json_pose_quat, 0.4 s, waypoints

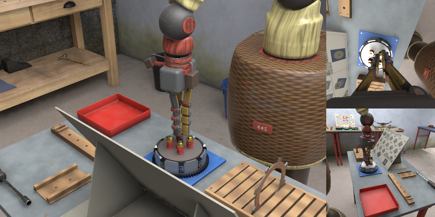R 454 -129 94, 0 0 -100, -100 -6 0, 6. Camera 1154 331 620, -71 -51 -49, -57 82 -3
{"arm": {"position": [0.454, -0.129, 0.094], "rotation": [0.000, -0.727, 0.687, 0.001], "gripper": 0.006}}

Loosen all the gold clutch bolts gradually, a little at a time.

{"arm": {"position": [0.453, -0.130, 0.094], "rotation": [-0.001, -0.726, 0.687, 0.001], "gripper": 0.016}}
